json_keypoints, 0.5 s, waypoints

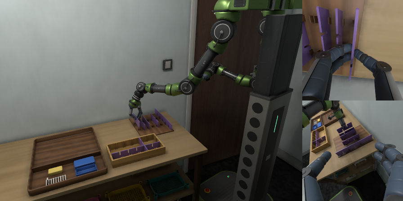R 434 85 1081, 38 79 -48, 84 -51 -19, 90, tips 0 -54 145, 12 53 147, -12 53 147. L 556 521 867, -1 -4 -100, 21 98 -5, 0, tips 0 9 145, 12 -7 147, -12 -7 146. Base. Camera -676 1205 1592, 77 -51 -39, -56 -83 -2
{"right": {"points": [388.5, -10.3, 1138.3, 387.8, 113.0, 1091.3, 479.5, 56.6, 1070.1], "thumb": [0.0, -54.0, 145.2], "index": [11.5, 52.8, 146.7], "middle": [-11.5, 52.8, 146.9]}, "left": {"points": [556.9, 526.5, 987.4, 557.8, 531.0, 867.0, 553.6, 511.4, 867.9], "thumb": [0.0, 8.8, 144.8], "index": [11.5, -7.2, 146.6], "middle": [-11.5, -7.3, 146.3]}, "base": [0.0, 0.0, 0.000]}

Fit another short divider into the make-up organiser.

{"right": {"points": [388.2, -10.7, 1138.5, 387.2, 112.7, 1091.5, 479.4, 56.0, 1070.2], "thumb": [0.0, -54.3, 145.2], "index": [11.5, 52.6, 146.5], "middle": [-11.5, 52.5, 146.9]}, "left": {"points": [499.6, 592.6, 1047.3, 498.5, 596.5, 927.0, 494.4, 576.9, 928.0], "thumb": [0.0, -8.6, 136.2], "index": [11.5, 7.8, 139.5], "middle": [-11.5, 6.3, 139.2]}, "base": [-0.2, 0.1, 0.000]}
